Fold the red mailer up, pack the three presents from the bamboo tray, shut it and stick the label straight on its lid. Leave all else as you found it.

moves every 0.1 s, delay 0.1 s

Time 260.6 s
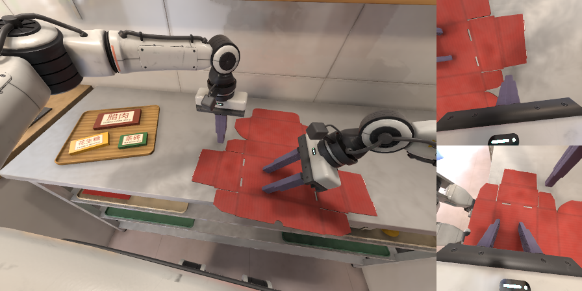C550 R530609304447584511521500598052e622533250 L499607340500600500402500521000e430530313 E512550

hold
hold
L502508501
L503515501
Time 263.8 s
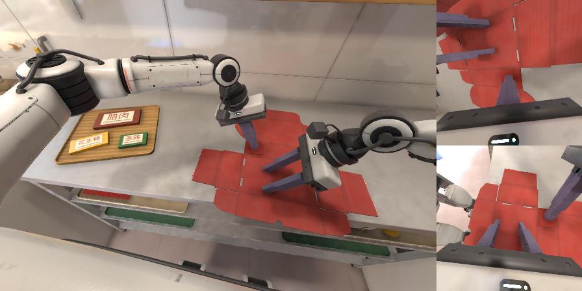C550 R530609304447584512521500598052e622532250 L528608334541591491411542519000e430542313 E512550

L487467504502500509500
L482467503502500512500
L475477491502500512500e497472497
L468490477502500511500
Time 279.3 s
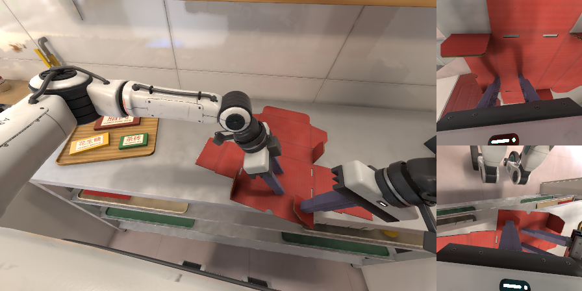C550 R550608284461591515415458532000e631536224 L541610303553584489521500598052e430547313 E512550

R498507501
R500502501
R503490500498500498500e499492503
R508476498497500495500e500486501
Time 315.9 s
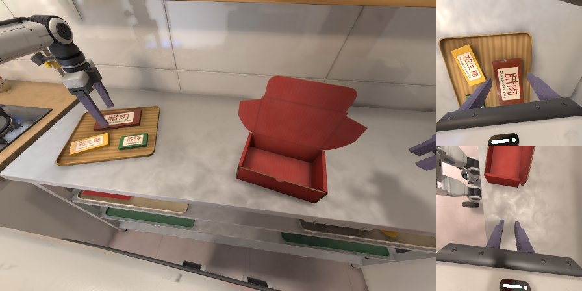C550 R608579300476597509535500594030e630523219 L394604368500600500478500597100e386531294 E512550

hold
hold
hold
L500500499
R499500500 L499499498
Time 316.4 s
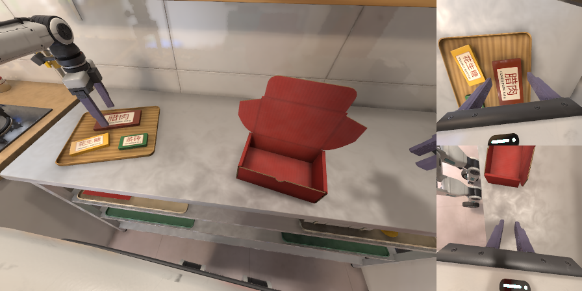C550 R608579300476597509535500594030e630523219 L394604368500600500478500597100e386531294 E512550

hold
hold
hold
L500508497500502500496
L499515495500504500500
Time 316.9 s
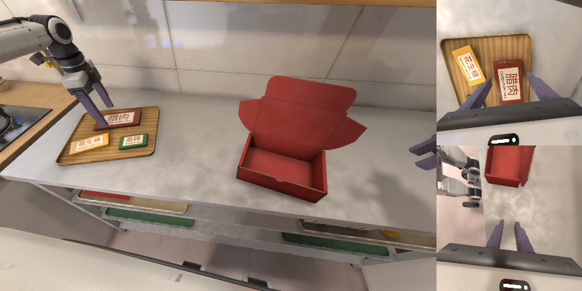C550 R608579300476597509535500594030e630523219 L394603368500600500478500597100e385531293 E512550

L498517497
L499515500
L500509500
hold
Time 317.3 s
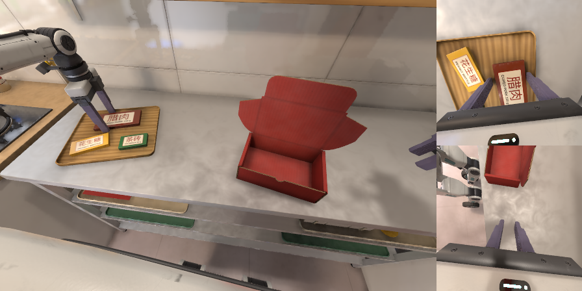C550 R608579300476597509535500594030e630523219 L393610367500600500481500598096e384534293 E512550

R500500499 L500500500
L500500500500500500480
hold
hold
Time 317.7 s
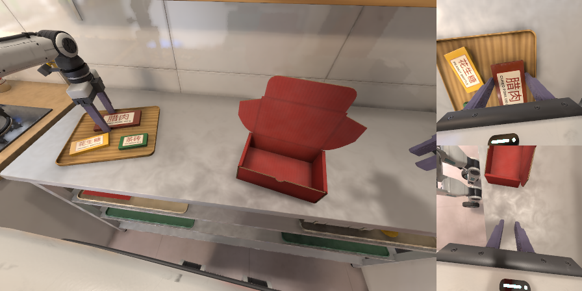C550 R608579300476597509535500594030e630523219 L393611367500600500481500598084e384534293 E512550

hold
hold
L500500500500500500490
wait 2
L508486497500501500500
L520473492500503500500
L539474486501507500500e494487492
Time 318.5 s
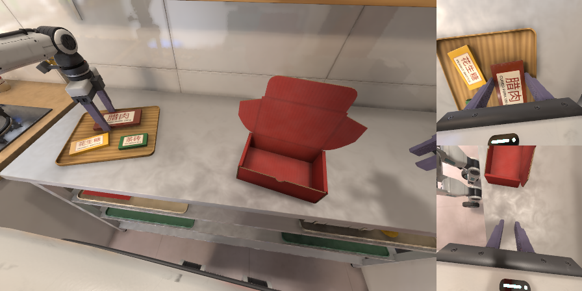C550 R608579300476597509535500594030e630523219 L396607366500600500482500598084e384533292 E512550

L555483479501510500500e495490493
L561487476501511499500e499493498
L563487476501511499500e504491502
L563487475501511499500e509491507
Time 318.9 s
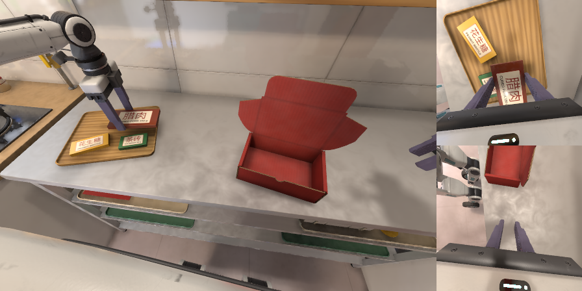C550 R608579300476597509535500594030e630523219 L420599356500600503497497600084e382529290 E512550

L563487475501511499500e513490510
L563487476501511499500
L563488476501510499500
L563488476501511499500
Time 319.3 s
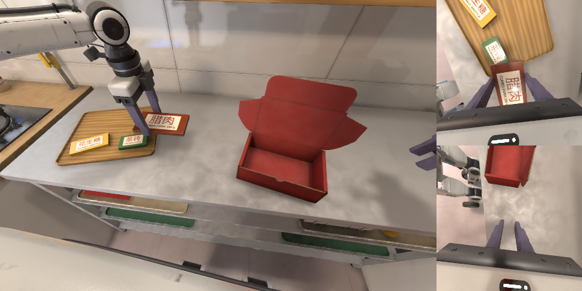C550 R608579300476597509535500594030e630523219 L448593346500600506514494599084e387524294 E512550

L563487475501511499500e531487518
L563488475501511499500e537485518
L563489477501510499500e540487517
L564493478501507499500e546489516
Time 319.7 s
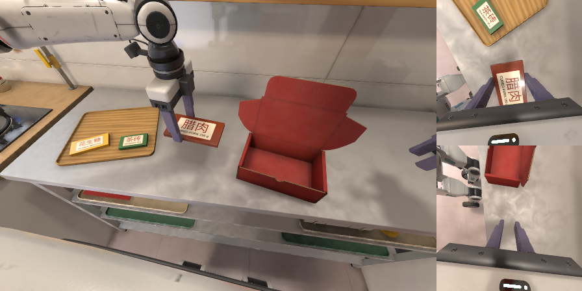C550 R608579300476597509535500594030e630523219 L476588334501600508530492595084e402519302 E512550

L564498478500504499500e551493515
L564502479e554497512
L565504480e557499508
L565504480e559500503
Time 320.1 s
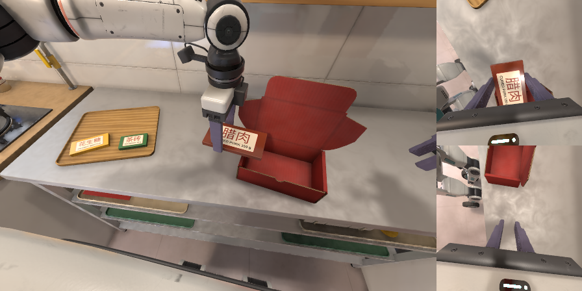C550 R608579300476597509535500594030e630523219 L504588325502600508535492593084e425515309 E512550

L563504481e558501498
L551504484
L537502489
L522501495
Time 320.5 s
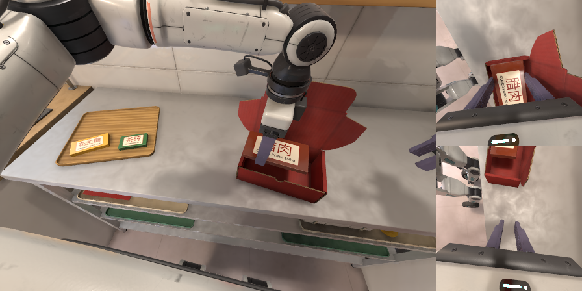C550 R608579300476597509535500594030e630523219 L529590316502600507535492593084e451516308 E512550

L510500498
hold
hold
hold
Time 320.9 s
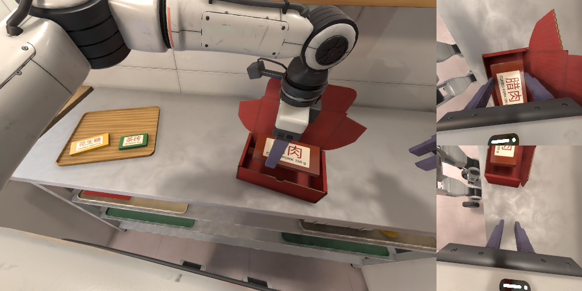C550 R608579300476597509535500594030e630523219 L533590315503600508535492593084e457517307 E512550

hold
L500515500
L499531500
L499539500e501515503
L500537501500500499500
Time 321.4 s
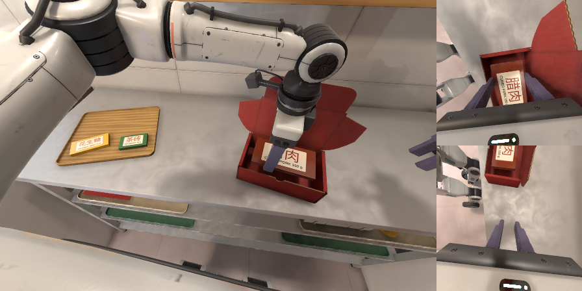C550 R608579300476597509535500594030e630523219 L533597315502600508535492593084e457521308 E512550

L500529500
L499519500500500500511
L500509500
L500502500
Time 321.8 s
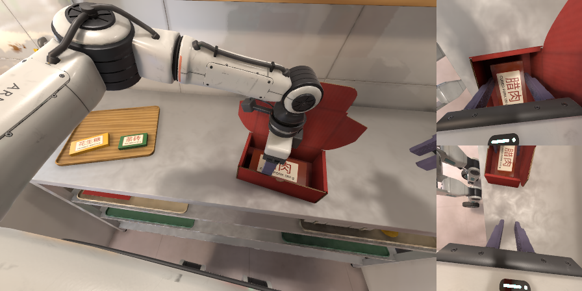C550 R608579300476597509535500594030e630523219 L533610316503600508535492593084e458526309 E512550

hold
hold
hold
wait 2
L494484501
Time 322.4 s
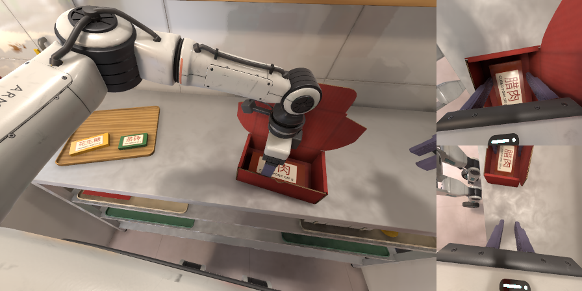C550 R608579300476597509535500594030e630523219 L533611316503600507535492593095e458527309 E512550

L486466503
R500499500 L477454507e473473500
L467453509499499500500e466472499
L454466513497496501500
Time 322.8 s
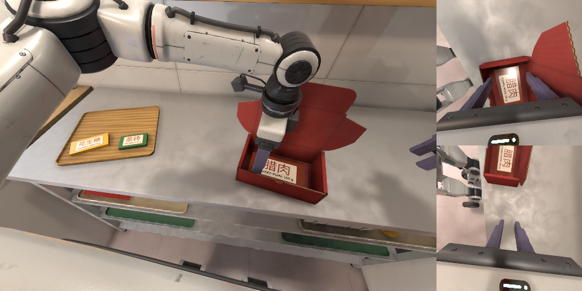C550 R608579300476597509535500594030e630523219 L525595318503600508535491593095e451520309 E512550

L443482516496494502500
L439491517495494502500
L438495515495494502479e448502495
L436499512497491502500e447501490
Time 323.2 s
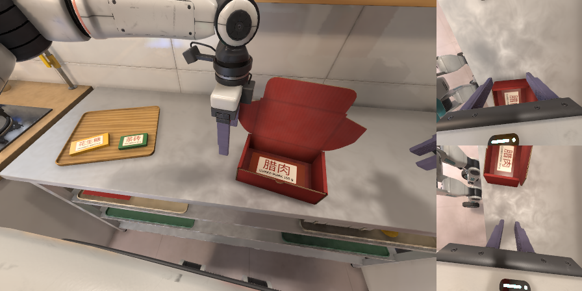C550 R608579300476597509535500594030e630523219 L501587325501600502527497596095e429516309 E512550

L435502510498489501500e445503485
L435505508499488501500e446506481
L436506506499488501500e450508478
L436506505500488501500e452510474
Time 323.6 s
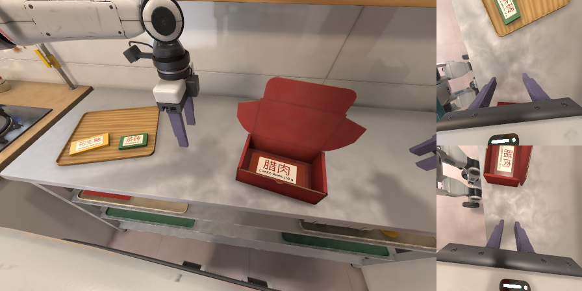C550 R608579300476597509535500594030e630523219 L472588329501600500510500599074e404518303 E512550

L436506505500488501500e455511471
L436506505499488501500e459512469
L436506506499487501500e464512468
L436506506500487501500
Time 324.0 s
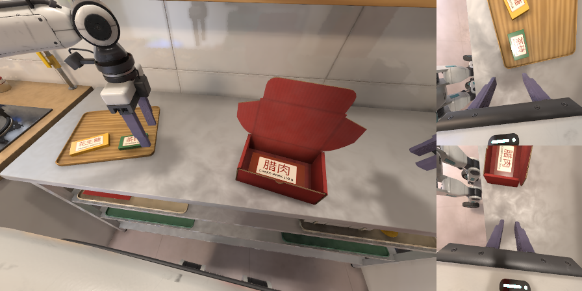C550 R608579300476597510535500594030e630523219 L443591332501600500491500600074e383523290 E512550

L436505506500488501500
L436506505500488501500
L436507505500488501500
L437510507500488501500
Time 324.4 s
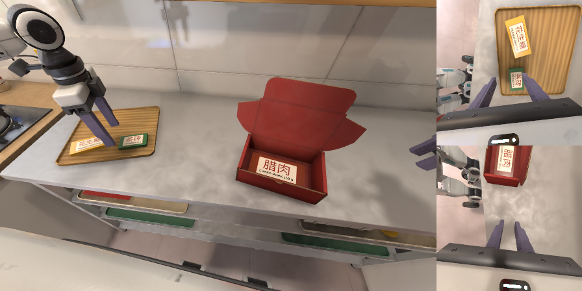C550 R608579300476597509535500594030e630523219 L414594334501600500472500596074e370530275 E512550

L441514508500490501500
L456519508500494501500
L473520508
L487515506
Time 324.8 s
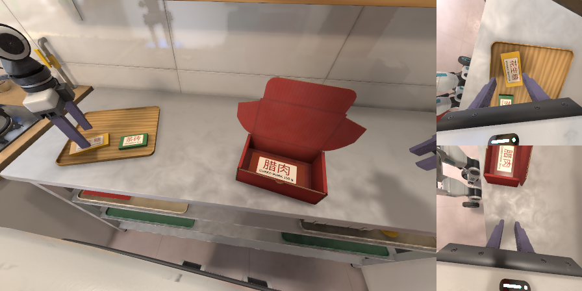C550 R608579300476597510535500594030e630523219 L392601337501600499461501592074e366535267 E512550

L495507503
hold
L500500500
L500500500
hold
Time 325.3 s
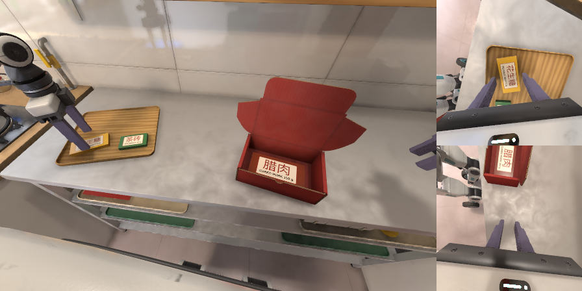C550 R608579300476597509535500594030e630523219 L389604338500600500461500592074e365535267 E512550

L500501500
L500507500
L499514499
L499516499
L500514500
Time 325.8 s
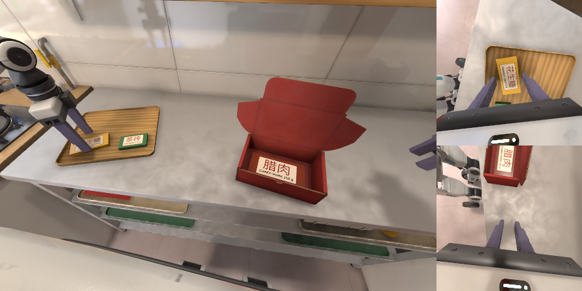C550 R608579300476597509535500594030e630523219 L389607338500600500461500592074e365536267 E512550

L501508500
hold
L500500500
L500500500500500500476
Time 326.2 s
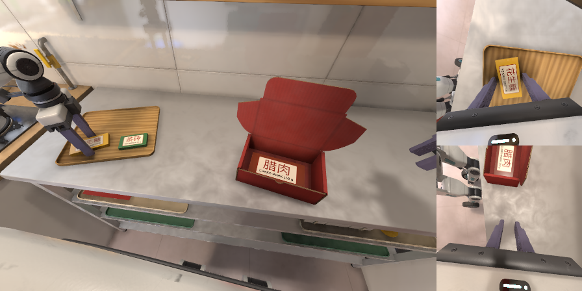C550 R608579300476597509535500594030e630523219 L389611338500600500461500592074e365536267 E512550

hold
hold
hold
hold
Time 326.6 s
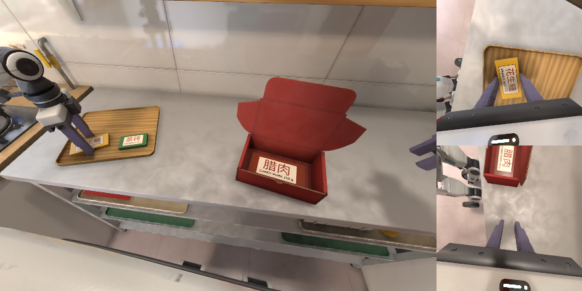C550 R608579300476597509535500594030e630523219 L389611338500600500461500592057e365536267 E512550

hold
hold
L500500500500500500490
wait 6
L507486500500502500500
L518473499501504500500e502492502
L538475498501508500500e505489509
L555484496500513500500
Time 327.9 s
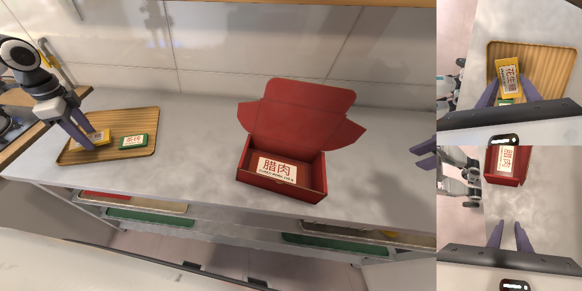C550 R608579300476597509535500594030e630523219 L395604338500600501465499594057e366535267 E512550

L562488495500515500500
L563488496501514500500
L563488496501514499500e520486528
L563488496501515499500e524483529
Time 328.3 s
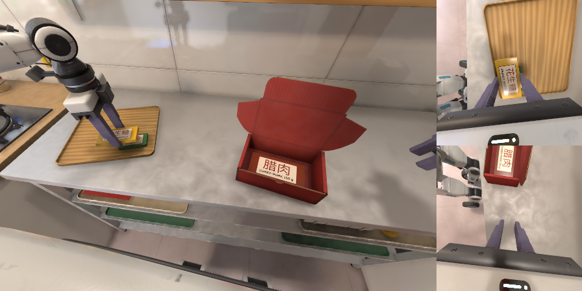C550 R608579300476597509535500594030e630523219 L422598336499600502486498599057e371530277 E512550

L563488496501515499500
L563488495501514499500
L563488496501514499500
L563488496501515499500e541485529
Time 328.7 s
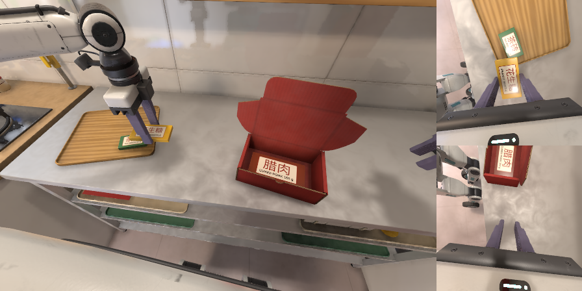C550 R608579300476597509535500594030e630523219 L451592334500600504509496600057e384523291 E512550

L563488496501515499500e546485527
L563488494501514499500e546488523
L563492491501511499500e549491520
L563496488501507499500e551493517
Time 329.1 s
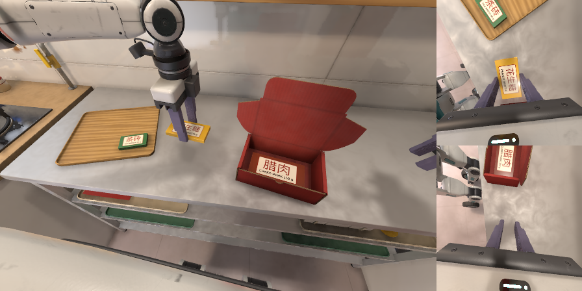C550 R608579300476597509535500594030e630523219 L479588331501600504531496595057e404517303 E512550

L561500484e552495513
L560503481500501499500e553497509
L560504479e554498505
L561503479
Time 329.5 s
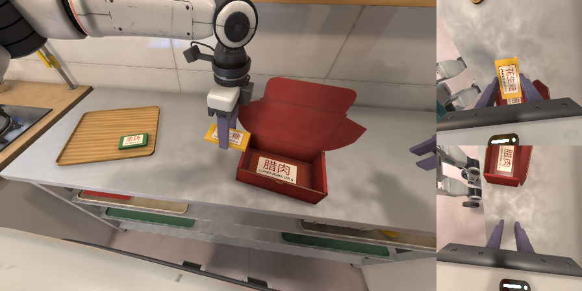C550 R608579300476597509535500594030e630523219 L507588323501600504535495593057e428515309 E512550

L561503479
L558504480
L547503484e545502490
L534502489
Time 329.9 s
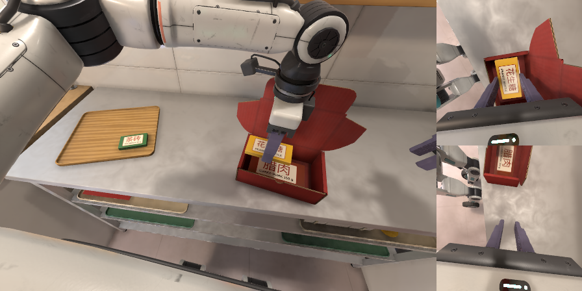C550 R608579300476597509535500594030e630523219 L533590314501600504535496593057e454516308 E512550

L519501495
L508500498
hold
hold
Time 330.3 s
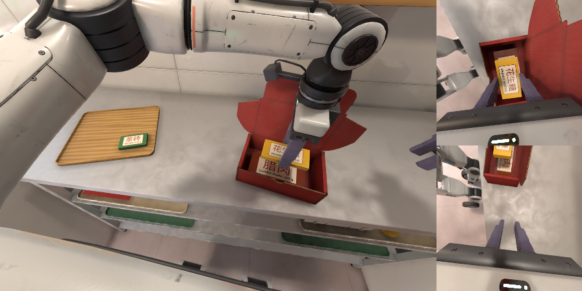C550 R608579300476597509535500594030e630523219 L540590311502600505535495593057e464517305 E512550

L500500501
hold
L500502500
L500513499
L500526498
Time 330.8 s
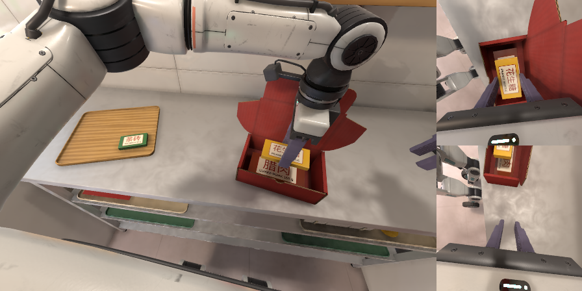C550 R608579300476597509535500594030e630523219 L540590312502600505535495593057e464517305 E512550

L501532497500499500500
L501531497e504513502
L500524499e504509501
L500516500500500500511
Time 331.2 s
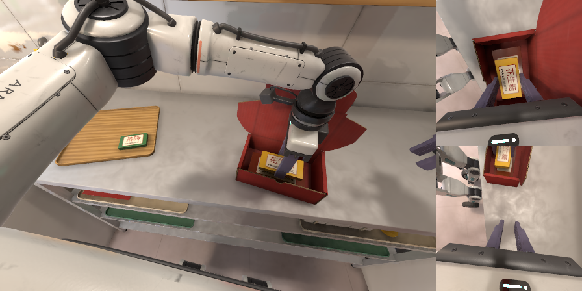C550 R608579300476597509535500594030e630523219 L541603311502600505534495594057e465523306 E512550

L500508500
hold
hold
hold
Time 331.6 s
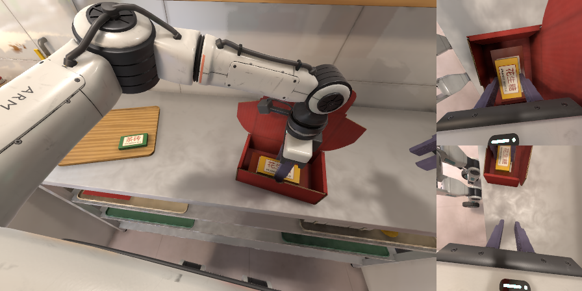C550 R608579300476597509535500594030e630523219 L541608311502600505534495594061e466525306 E512550

hold
hold
hold
L493483502
L485466504
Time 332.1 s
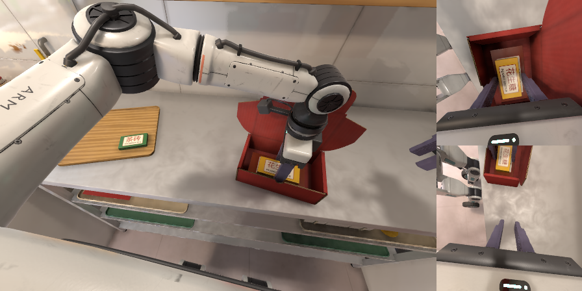C550 R608579300476597509535500594030e630523219 L540607310502600504534495594068e466525306 E512550

L472459508500499500500
L460461512499498501500e460476504
L448473516498498501500e451483505
L441487518497498501500e445493505
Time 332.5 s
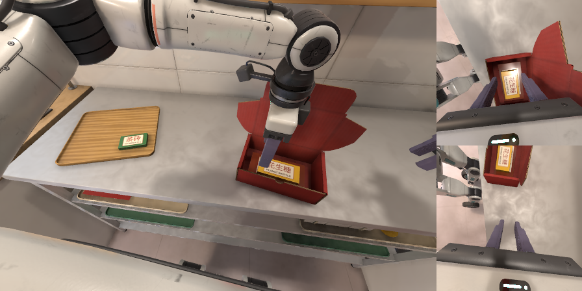C550 R608579300476597509535500594030e630523219 L526590315502600505532495594068e453516308 E512550

L438495519497497501500e444499502
L438496519498496501503e445500497
L437498518498494502500e446503493
L436502517498492502500e448505490
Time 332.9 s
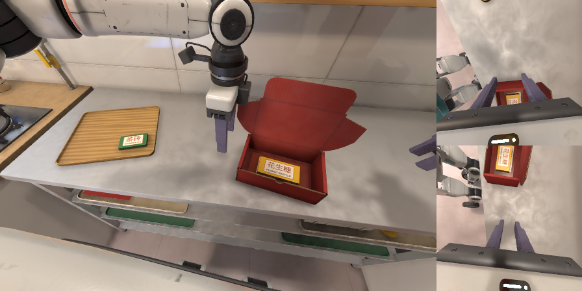C550 R608579300476597509535500594030e630523219 L498587324501600501527498596068e427514309 E512550

L437506515499490501500e448507486
L437508514500489501500e451509483
L437509513499488501500e453510479
L437509513499487501500e456509476
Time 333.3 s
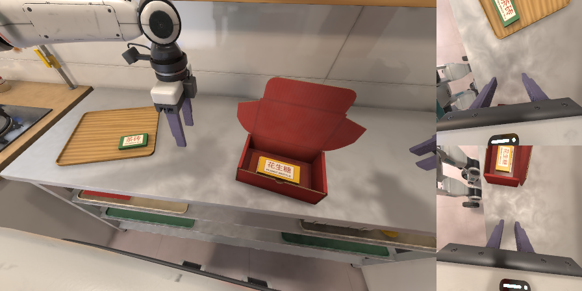C550 R608579300476597509535500594030e630523219 L470590330501600500512500599071e403518302 E512550

L437509513500487501500
L438510513500487501500
L439513513500488501500
L442516513500490501500
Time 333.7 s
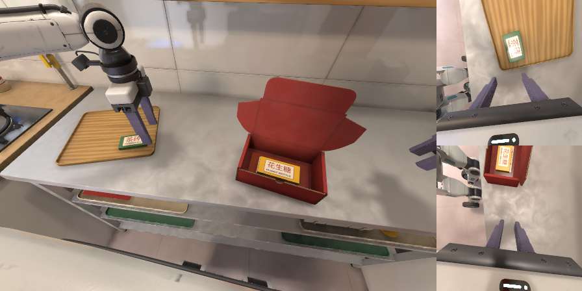C550 R608579300476597510535500594030e630523219 L442594336501600500492500600071e384523291 E512550

L456521511500494501500
L473522508e493506493
L487515505
L495506503
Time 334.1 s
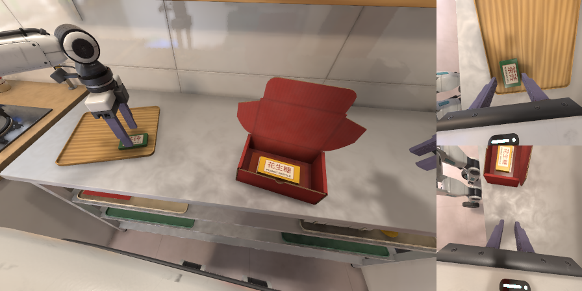C550 R608579300476597509535500594030e630523219 L425603340500600499484501599071e377529284 E512550

hold
L500501500
hold
L500500500
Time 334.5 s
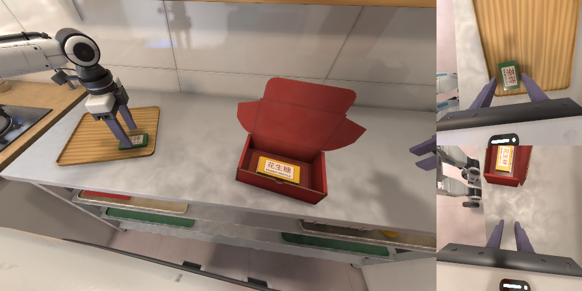C550 R608579300476597509535500594030e630523219 L424604341500600500484500599071e376529284 E512550

L500501500
L500507500500498500500
L500513500500497500500
L500515500
L500514500
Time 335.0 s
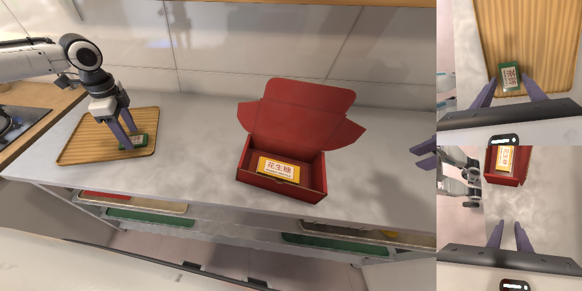C550 R608579300476597509535500594030e630523219 L424607341500600500482500598071e376530284 E512550

L500508500
hold
hold
L500500500500500500476
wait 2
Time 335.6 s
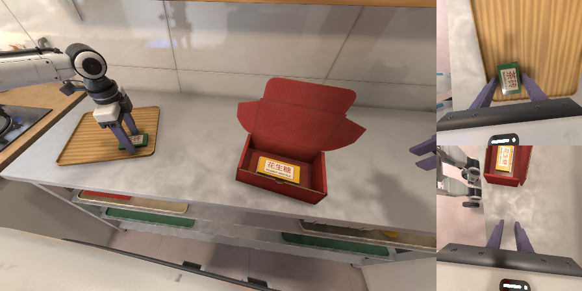C550 R608579300476597509535500594030e630523219 L424611341500600500482500598071e377531284 E512550

hold
hold
hold
hold
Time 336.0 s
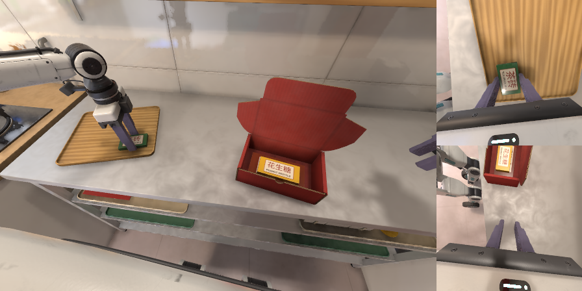C550 R608579300476597509535500594030e630523219 L424611341500600500482500598054e377531284 E512550

hold
L506485499500501500490
L515472497501504500500
L534473494501509500500e511486510
L551479491501513500500
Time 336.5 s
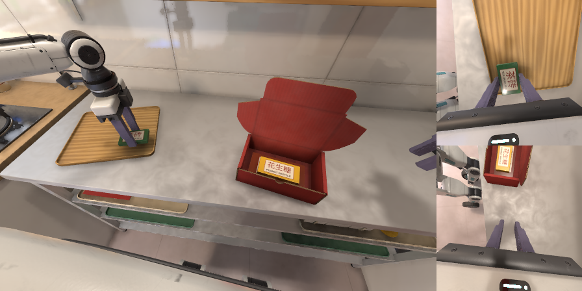C550 R608579300476597509535500594030e630523219 L429603340500600501486499599054e377530285 E512550

L558482489501514500500
L559482488501515499500
L559482488501515499500e533485523
L559483489501515499500e537483522
